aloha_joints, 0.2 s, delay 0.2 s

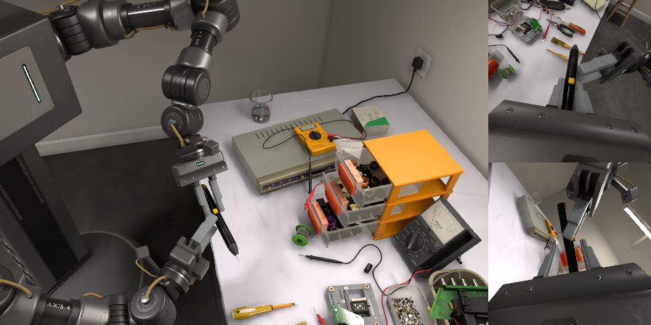R joints 69 9 -116 52 45 45 -163, 609 92 941, -6 99 11, 17 -10 98, 40. L joints 104 33 -116 117 -40 -30 -45, 593 125 952, 59 -34 -73, -50 -87 0, 21. Torso joints 700. Camera 960 -313 1649, -39 60 -70, 84 54 -1
[1.822, 0.572, -2.020, 2.042, -0.697, -0.525, -0.790, 0.19, 1.209, 0.156, -2.024, 0.908, 0.781, 0.782, -2.852, 0.36, 0.700]

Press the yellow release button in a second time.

[1.822, 0.572, -2.019, 2.042, -0.697, -0.525, -0.790, 0.00, 1.210, 0.107, -2.047, 0.869, 0.807, 0.757, -2.821, 0.32, 0.700]
